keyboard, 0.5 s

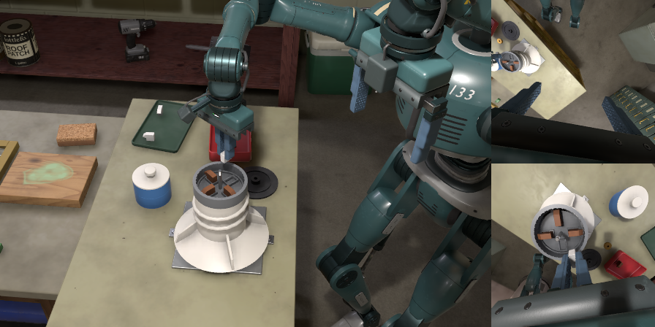R -30 775 865, 0 100 0, -74 0 68, 10. L 193 470 576, 0 100 0, 52 0 -86, 110. Base. Camera 1002, 1 68 73, 100 -1 0

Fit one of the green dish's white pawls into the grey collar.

R> d10 f26 s17 e5 x10
